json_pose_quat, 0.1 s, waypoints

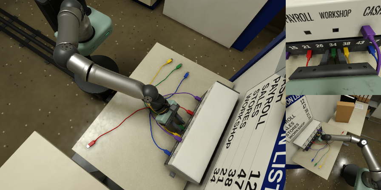R 835 -196 842, 82 0 -58, 0 -100 1, 26. Base. Camera 758 -433 1569, -19 34 -92, 83 55 3
{"arm": {"position": [0.835, -0.196, 0.842], "rotation": [0.004, 0.888, 0.003, 0.459], "gripper": 0.026}, "base": [0.000, 0.000, 0.000]}

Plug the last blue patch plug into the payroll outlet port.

{"arm": {"position": [0.824, -0.190, 0.858], "rotation": [0.000, 0.891, 0.002, 0.455], "gripper": 0.031}, "base": [0.001, 0.000, 0.000]}
